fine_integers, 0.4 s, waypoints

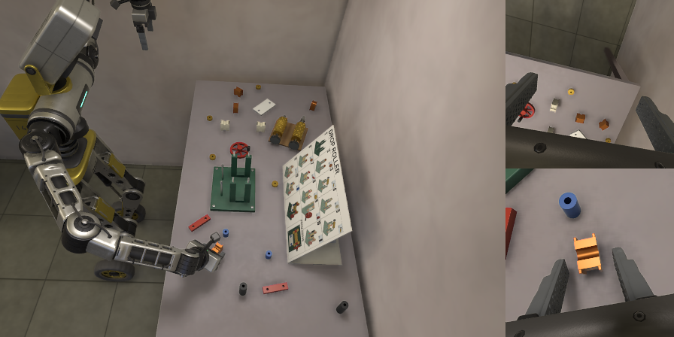R 552 -394 35, 33 50 -80, 84 -55 0, 49. L 284 287 395, 0 0 -100, 0 100 0, 110. Base. Camera 606 -875 1166, 6 59 -80, 100 -2 6
55210,-39393,3466,-23951,-12999,-8021,4947,28350,28671,39512,7,31412,-4,11000,0,0,0

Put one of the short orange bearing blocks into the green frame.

55220,-39397,3765,-23955,-12996,-8024,1247,28346,28670,39511,7,31416,-5,11000,0,0,0
